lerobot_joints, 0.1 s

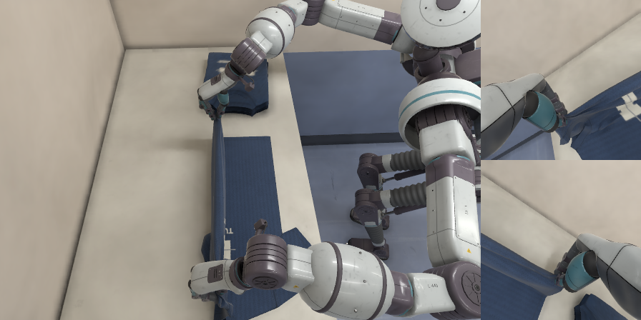R joints 131 9 -86 87 63 -77 62, 796 231 166, -1 0 -100, 95 32 -1, 0, tips 21 45 154, 30 63 155, 7 61 154. L joints -7 82 61 89 77 -72 9, 608 805 164, -2 0 -100, -95 -31 2, 0, tips 21 -44 154, 30 -63 155, 6 -62 155. Torso joints 292. Base. Camera 475 1052 1049, 16 -59 -79, -96 -27 0
{"right_j1.pos": 130.7, "right_j2.pos": 8.8, "right_j3.pos": -85.6, "right_j4.pos": 87.0, "right_j5.pos": 62.7, "right_j6.pos": -77.4, "right_j7.pos": 62.3, "right_grip.pos": 0, "right_thumb_x.pos": 21.4, "right_thumb_y.pos": 45.1, "right_thumb_z.pos": 153.6, "right_index_x.pos": 30.1, "right_index_y.pos": 62.7, "right_index_z.pos": 155.0, "right_middle_x.pos": 6.8, "right_middle_y.pos": 61.4, "right_middle_z.pos": 154.2, "left_j1.pos": -7.4, "left_j2.pos": 81.6, "left_j3.pos": 61.2, "left_j4.pos": 89.0, "left_j5.pos": 77.3, "left_j6.pos": -72.1, "left_j7.pos": 9.4, "left_grip.pos": 0, "left_thumb_x.pos": 21.3, "left_thumb_y.pos": -43.7, "left_thumb_z.pos": 154.1, "left_index_x.pos": 29.6, "left_index_y.pos": -62.9, "left_index_z.pos": 155.0, "left_middle_x.pos": 6.3, "left_middle_y.pos": -62.3, "left_middle_z.pos": 154.8, "t1.pos": 291.9, "forward.pos": 0.0, "left.pos": 0.0, "turn_left.pos": 0.0}

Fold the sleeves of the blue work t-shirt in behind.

{"right_j1.pos": 130.2, "right_j2.pos": 7.8, "right_j3.pos": -86.7, "right_j4.pos": 84.5, "right_j5.pos": 62.9, "right_j6.pos": -75.8, "right_j7.pos": 61.3, "right_grip.pos": 0, "right_thumb_x.pos": 25.5, "right_thumb_y.pos": 78.2, "right_thumb_z.pos": 139.9, "right_index_x.pos": 28.6, "right_index_y.pos": 39.2, "right_index_z.pos": 144.1, "right_middle_x.pos": 6.8, "right_middle_y.pos": 51.8, "right_middle_z.pos": 148.7, "left_j1.pos": -8.2, "left_j2.pos": 83.1, "left_j3.pos": 59.0, "left_j4.pos": 87.0, "left_j5.pos": 78.4, "left_j6.pos": -69.4, "left_j7.pos": 9.3, "left_grip.pos": 0, "left_thumb_x.pos": 25.7, "left_thumb_y.pos": -79.5, "left_thumb_z.pos": 139.1, "left_index_x.pos": 27.7, "left_index_y.pos": -39.4, "left_index_z.pos": 144.4, "left_middle_x.pos": 6.9, "left_middle_y.pos": -51.5, "left_middle_z.pos": 149.1, "t1.pos": 291.0, "forward.pos": 0.0, "left.pos": 0.0, "turn_left.pos": 0.0}
